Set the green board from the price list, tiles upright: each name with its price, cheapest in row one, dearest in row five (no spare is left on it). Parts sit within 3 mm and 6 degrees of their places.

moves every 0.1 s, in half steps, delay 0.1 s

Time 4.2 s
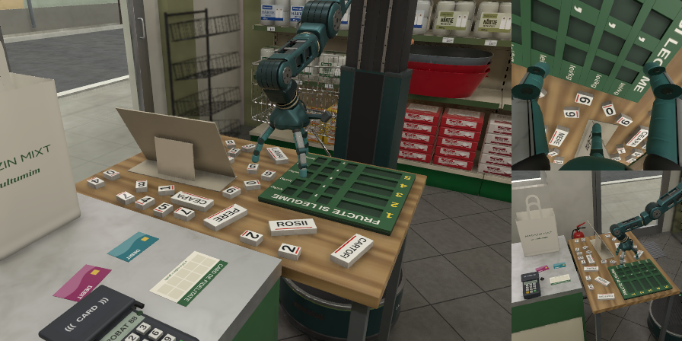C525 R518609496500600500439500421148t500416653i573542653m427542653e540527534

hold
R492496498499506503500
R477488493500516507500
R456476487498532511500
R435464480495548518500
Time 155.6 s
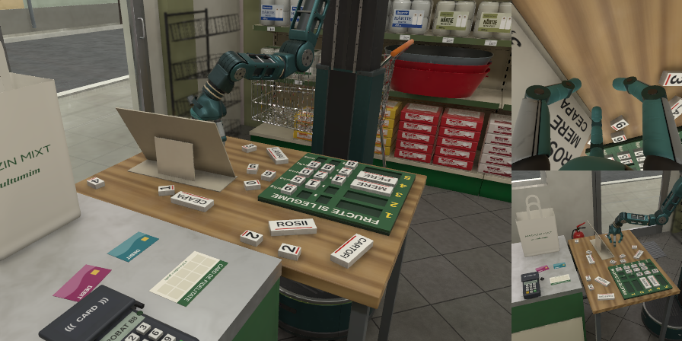C525 R461615531500600502599499515056t500464653i532518652m469518653e527557578

R390498567500510503500
R394500564498508501500
R403500560497506502500
R427504546498502501500
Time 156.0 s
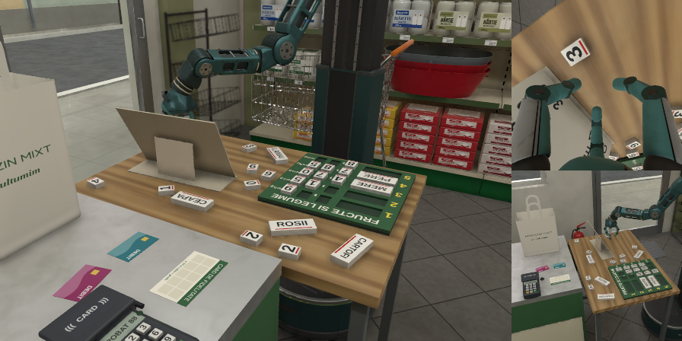C525 R438615545500600501600500508056t500464653i532518652m469518653e513551579

R453508528
R479510512
R495508503
R502506499
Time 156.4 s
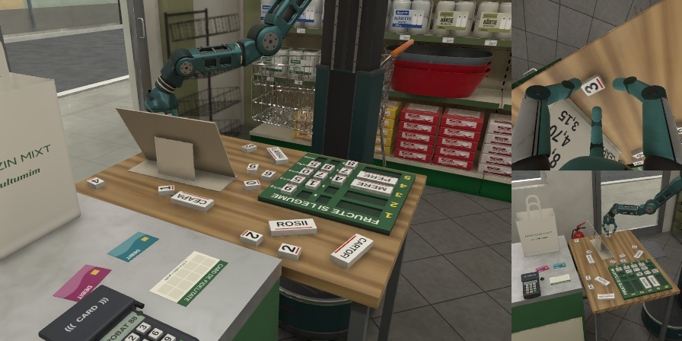C525 R427616553500600500600500507056t500464653i532518652m469518653e503545580

hold
hold
hold
R497510495499498498500
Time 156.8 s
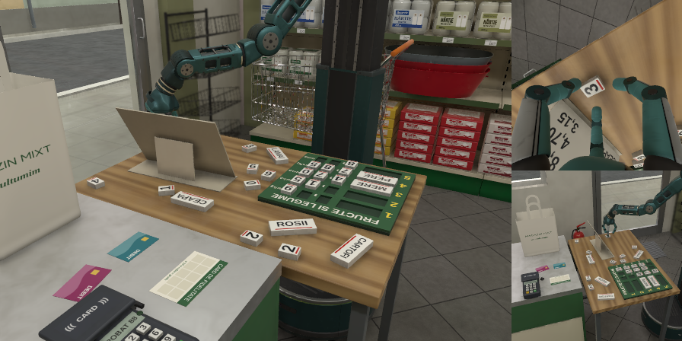C525 R427617552500600501600500507056t500464653i532518652m469518653e503545580

R494522492
R494524495500498500500
R499520498
R500514500
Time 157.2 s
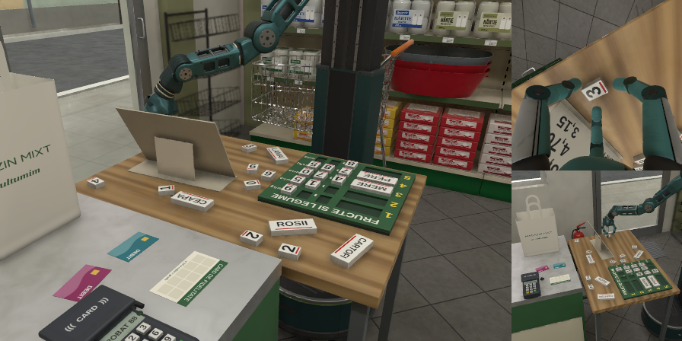C525 R426621551501600500600499508056t500464653i532518652m469518653e501543579

R500508500
R500502500
hold
hold
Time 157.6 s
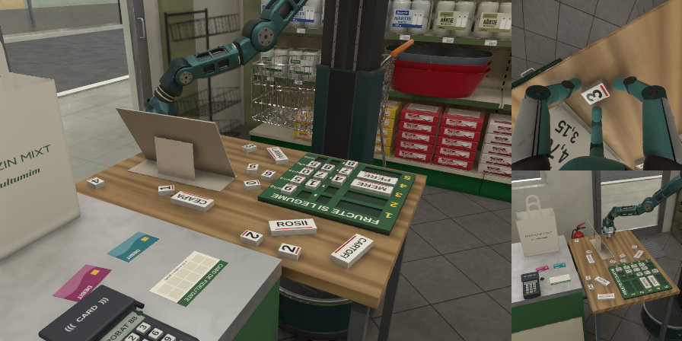C525 R426622551500600500600500509056t500464653i532518652m469518653e500542578

Rt500505501i497498501m503498501
hold
Rt500506500i496498500m504498500
Rt500507500i495497500m505497500
Rt500508499i495497500m505497500
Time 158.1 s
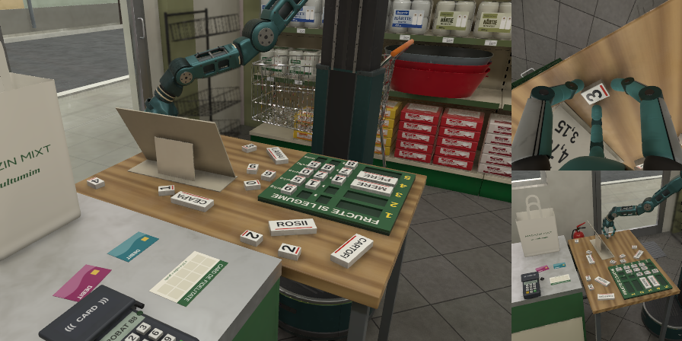C525 R426622551500600500600500509049t500469653i529517653m471517654e500542578

Ri495497499m505497499
Ri496498499m505497499
hold
Rm503498500
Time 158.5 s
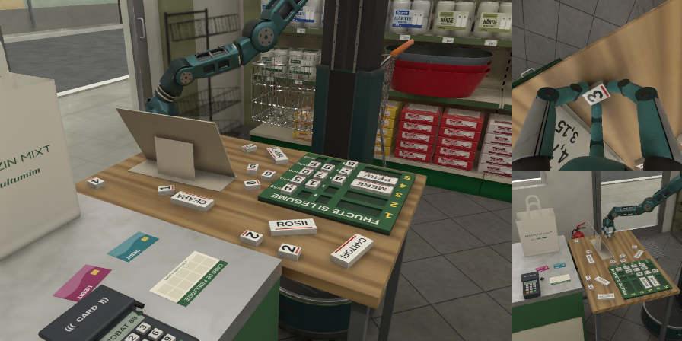C525 R426622551500600500600500509035t500476653i523514652m477513653e500542578

Rm504497499
Rm505497498
Ri498499500m506496498
R500498500
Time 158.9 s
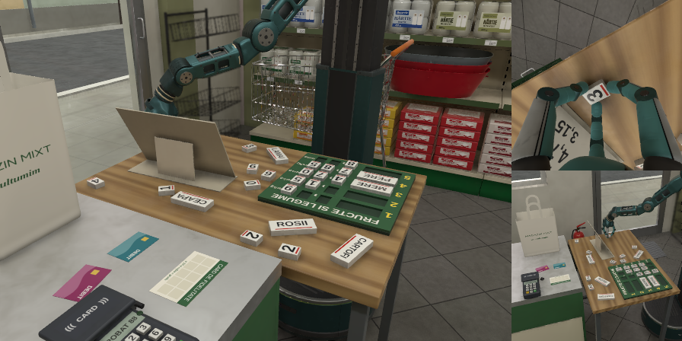C525 R426622551500600500600500509033t500476653i523513652m479512653e500542578

R502482499t500502499i497498501m506497498
R508466497500502500500t500503498
R532456490501508502500
R561454482501514502500
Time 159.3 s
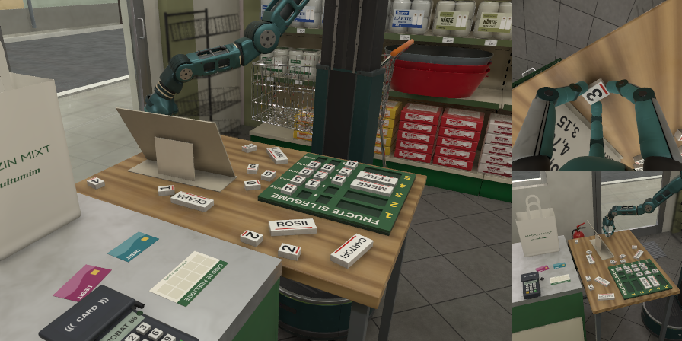C525 R426619551500600500600500508032t500475653i522513654m480512653e502544579

R592464478501516502500
R610476472502516499500
R620488472502512496500
R621494471501510494500
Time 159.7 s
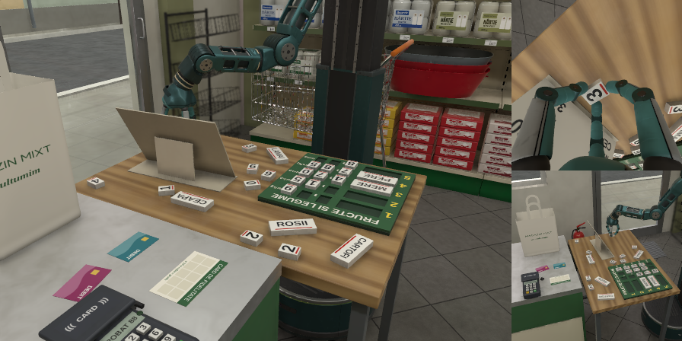C525 R444611547499600501600501497032t500475652i522513654m480512653e518554581

R620498473501508494500
R620500473501506494500
R621500474501504494500
R622502476501502494500
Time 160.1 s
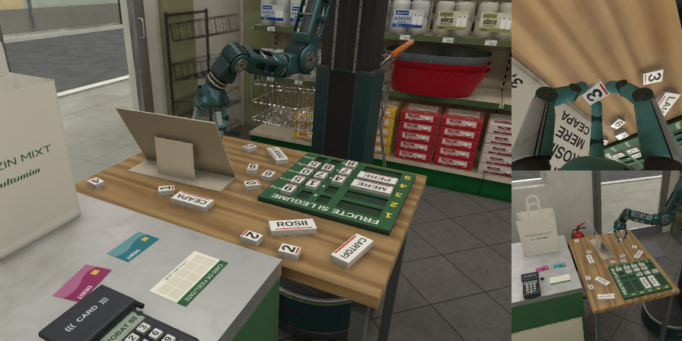C525 R469610541501600501600499491032t500475652i522513654m480512653e533560584

R622502476501500494500
R621502474499498496500
R621502474499494496500
R620502477500492497500
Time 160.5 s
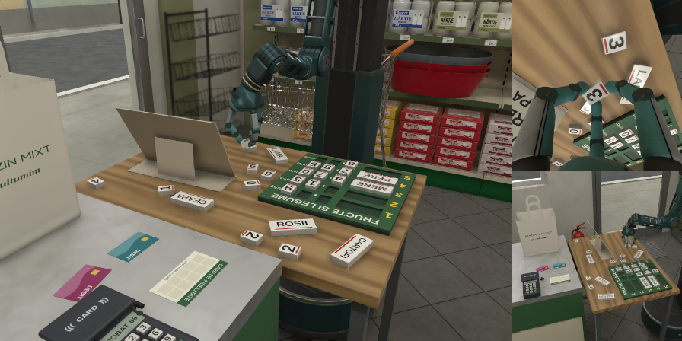C525 R495610535504600502600497491032t500475652i522513654m480512653e544563589

R623502477500492497500
R623502477499490498500
R620502477499488498500
R620504477497490500500
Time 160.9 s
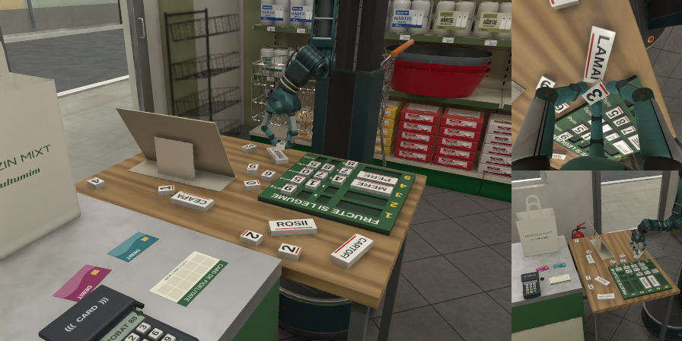C525 R521610531504600502600496497032t500475652i522513654m480512653e550564593

R620508480497492500500
R614512481498492501500
R592516485500496503500
R565520489500502503500
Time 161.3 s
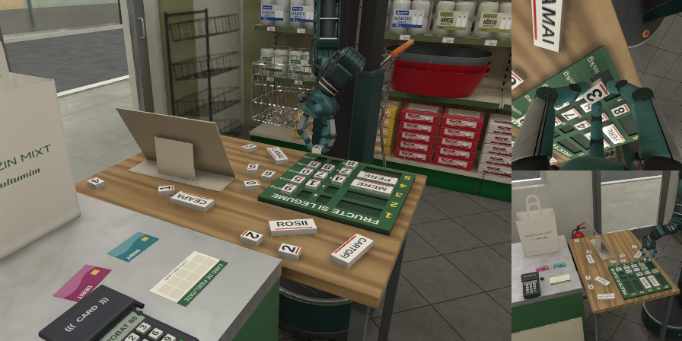C525 R546611526502600500600498504032t500475652i522513654m480512653e554564592

R534520493500504503500
R512516496
R502512499
hold
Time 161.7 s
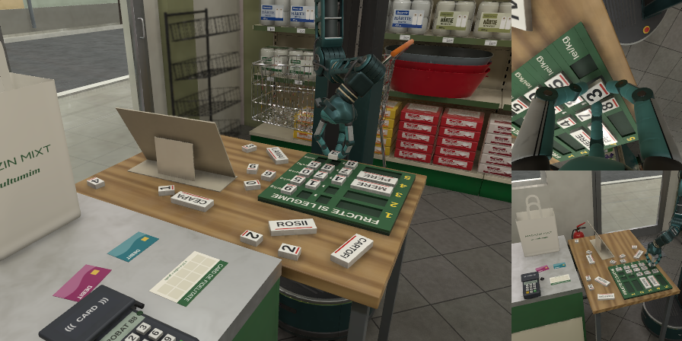C525 R555615525499600500600501503032t500475652i522513654m480512653e556563589

hold
R500502500
hold
hold
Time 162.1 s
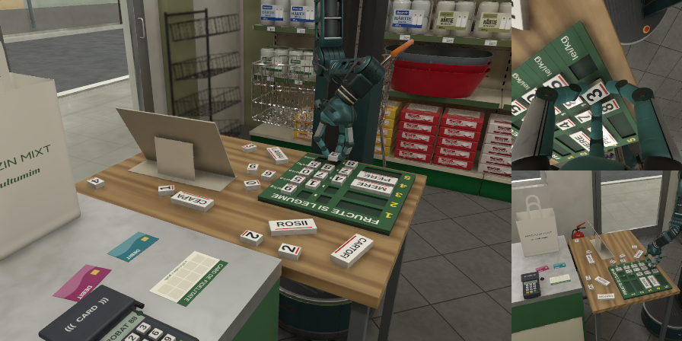C525 R555616525500600500600500503032t500475652i522513654m480512653e556563589

R502506499503506498500
R502514499505512497500
R502516499
R502516499
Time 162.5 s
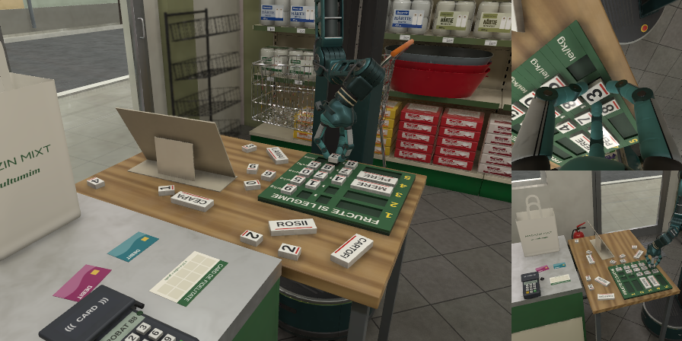C525 R555618525501600502600499498032t500475652i522513654m480512653e556563588

R502510499
R500504500
Rt500501501m499500500
Rt500502501i499499499
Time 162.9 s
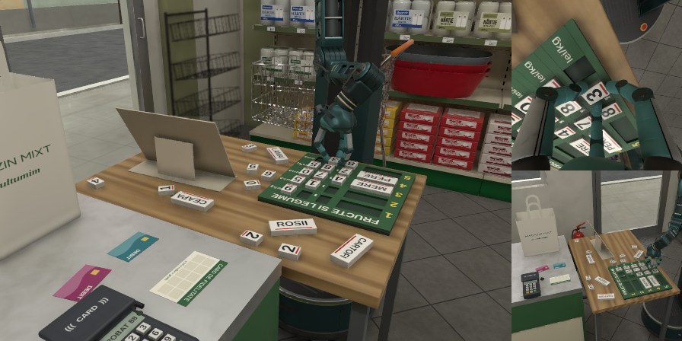C525 R555620525501600502600499498032t500475652i522513654m480512653e556563587

Rt500504501
R500502500t500505500i500500499m500500499
Rt500504499
R502502499500500500500t500500499m501500500
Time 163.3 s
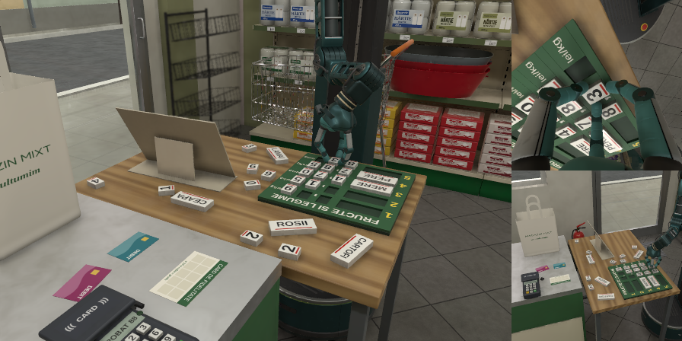C525 R555620525501600502600499497033t500476654i522513653m478512653e556563587

Rt500498500i500500501m500500501
Rt500497500i501501501m499501501
Rt500497500i502501500m498501500
Rt500496500i502501500m497502500
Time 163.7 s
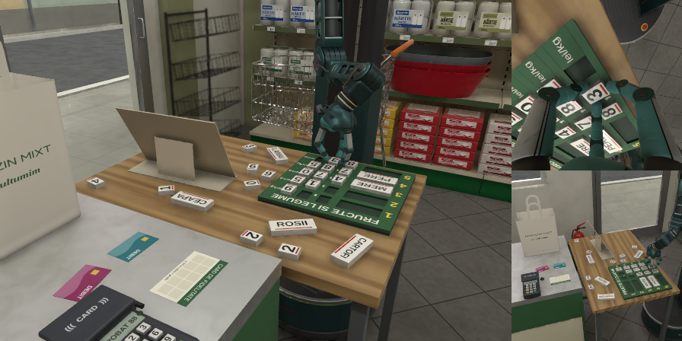C525 R555620525501600502600499497034t500475653i523513654m478513653e556563587

Rt500493500i505503500m494503500
Rt500493500i504502500
Rt500494499i503501499m495503499
Rt500497499
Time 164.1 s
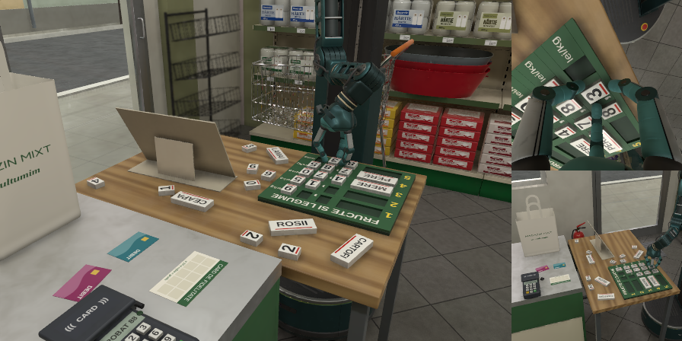C525 R555620525501600502600499497045t500469653i526515654m474515653e556563587

Rt500501500i500500499
hold
R498498501t500503500m498501501
R497482502
R487468506497500500500m500500501
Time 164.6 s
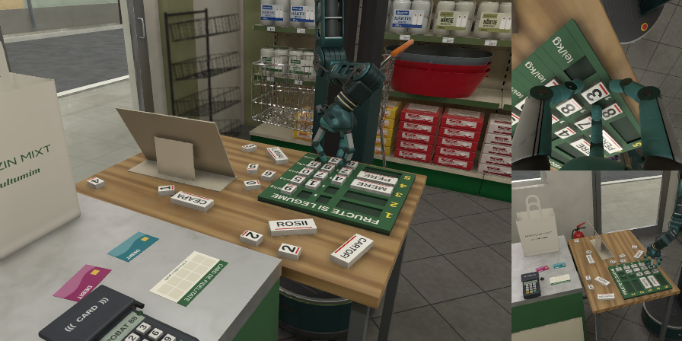C525 R555620525501600502600499497047t500468653i527516653m472516652e556563587

R460468520496502501500m502499500
R428476536497504502500
R402486549500510500500m502499500
R390496555503516500500
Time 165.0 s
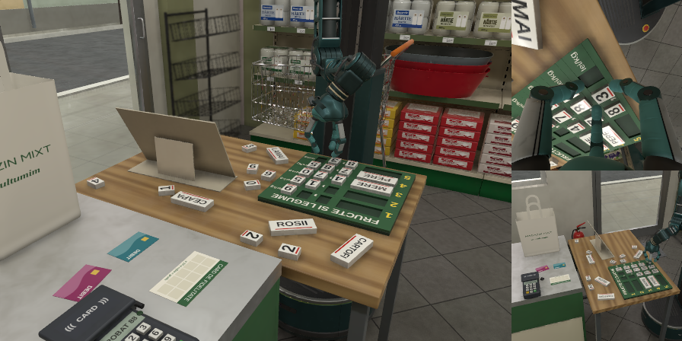C525 R547614529501600500600499496046t500469652i527516652m472516652e554564593

R386502557503520500500
R386504557501524502500
R388504559502526503500
R388504559502526503500
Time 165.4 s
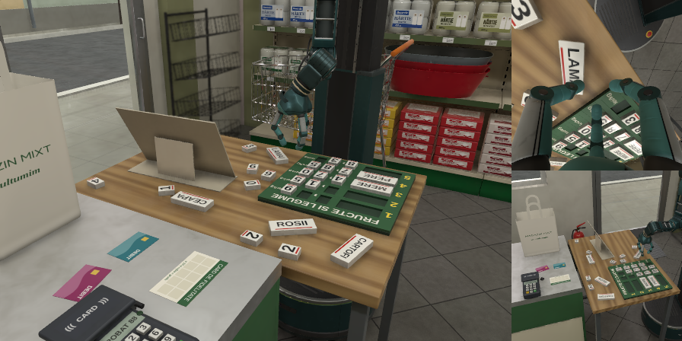C525 R523614541502600501598498482045t500469652i527516652m473515653e552564601

R389504558500524503500
R398504554498520504500
R425508540500512503500
R454512525
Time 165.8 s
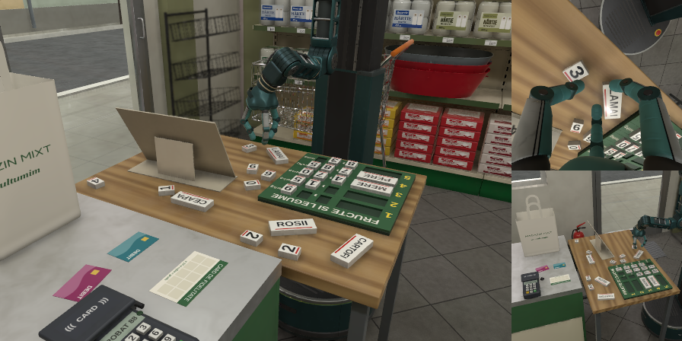C525 R500614553501600500594499465045t500469652i527516652m473515653e552564602

R478512510
R494508502500500503500
hold
R500502500
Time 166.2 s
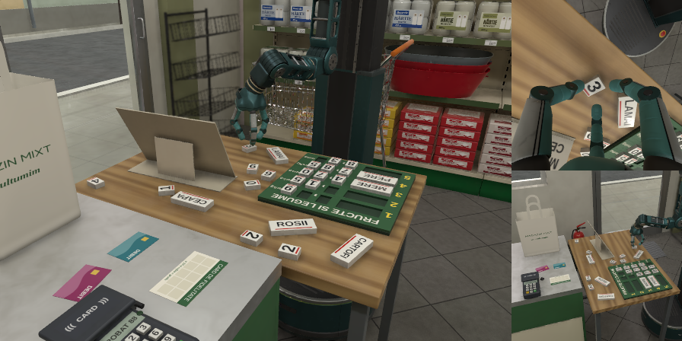C525 R494616556501600500593499463045t500469652i527516652m473515653e552564601

hold
hold
R496512498
R493524497
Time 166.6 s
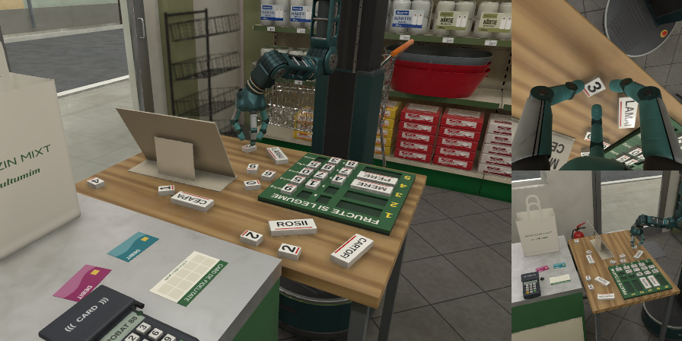C525 R494617556500600500593500463045t500469652i527516652m473515653e552564601

R494526499
R497520500
R498514501
R500508500
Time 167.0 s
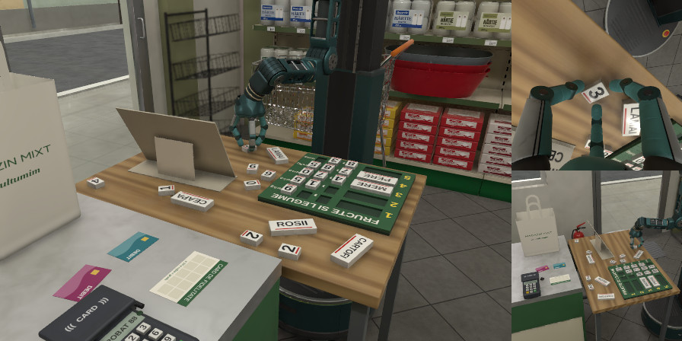C525 R493622556500600500593500463045t500469652i527516652m473515653e551564601

hold
hold
hold
Rt500505500i496498500m504498500
hold
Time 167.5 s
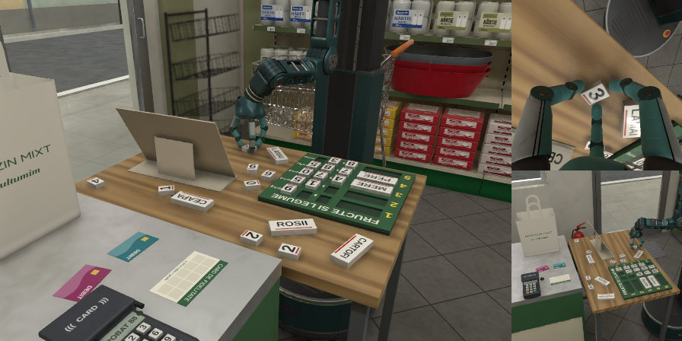C525 R493623556500600500593500463045t500470652i527515652m473515653e551564601

Rt500506500i496498500m504498500
Rm504498500
hold
hold
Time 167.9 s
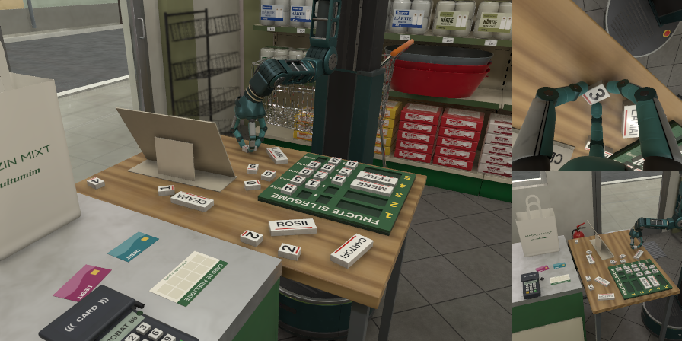C525 R493623556500600500593500463034t500476652i523513652m478513653e551564601

Rt500501500m503498499
Rt500502500m505497499
hold
Rt500503500m505497499
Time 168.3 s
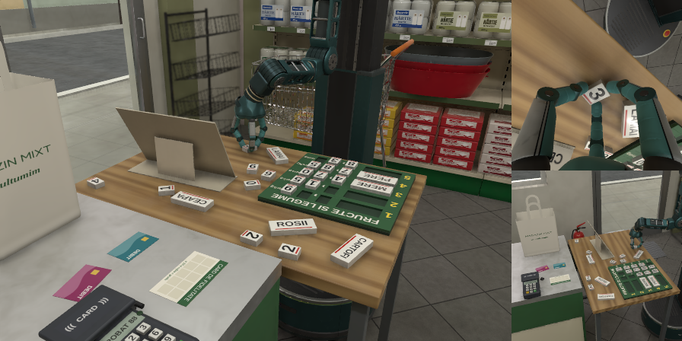C525 R493623556500600500593500463033t500476653i523513653m479512653e551564601

Rt500504499m505497498
Rt500504498
R500498500
R500484500
R500468497496506501500
R505462489480524499500
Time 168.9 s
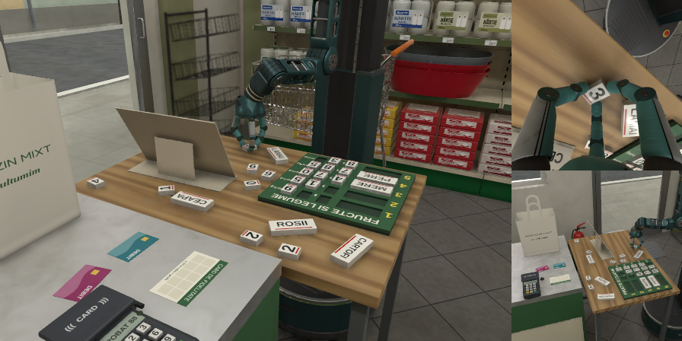C525 R493621556500600500593500463032t500476653i523513653m480512653e551564601

R513466481466546497500
R523470467455560492500
R533474453452564487500
R540480438454564483500
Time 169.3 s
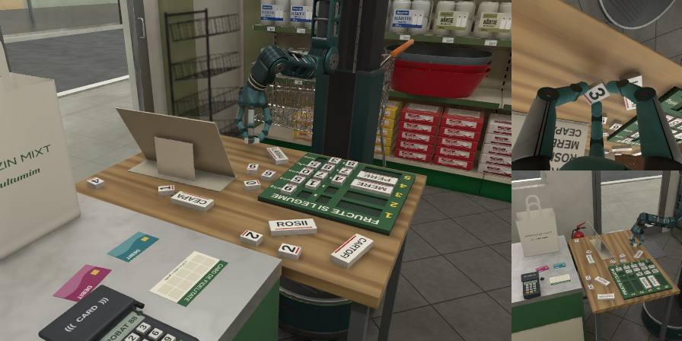C525 R495614551499597478578487439032t500476653i523513653m480512653e553564603

R546486429458564478500
R550494421463564472500
R552498417467564467500
R556500412475562464500
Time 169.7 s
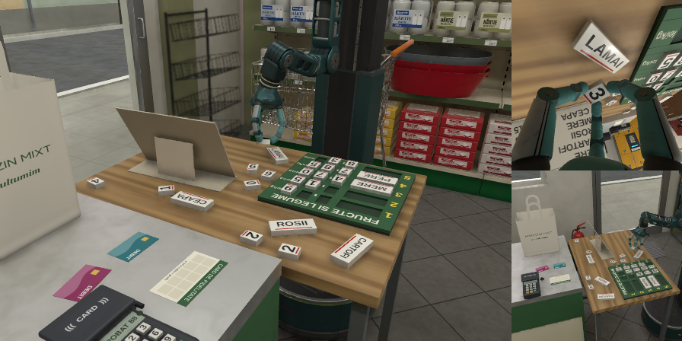C525 R505610536495586450539456419032t500476653i523513653m480512653e553564603

R557502411482560464500
R558504408490560461500
R558504406496560459500
R560502404504560461500
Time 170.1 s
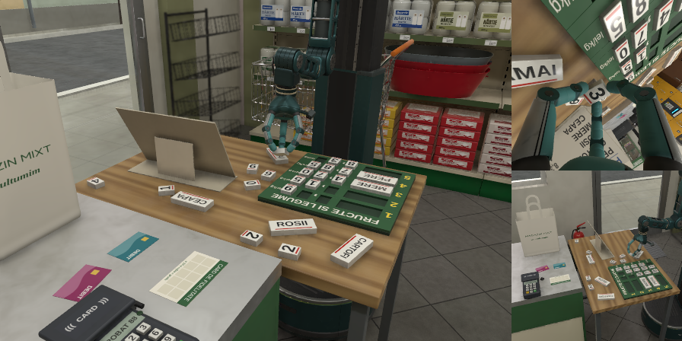C525 R517611517491581441487441420032t500476653i523513653m480512653e549564595

R562500408511560463500
R560500412518562463500
R560502414525564463500
R557502421532564465500
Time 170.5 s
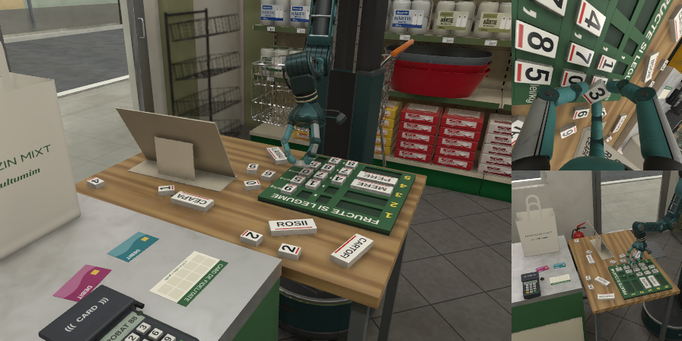C525 R530611498489587453439456434032t500476652i523513653m480512653e545560577

R553502429536566468500
R545504442538568471500
R537508455536568475500
R524508471529558482500
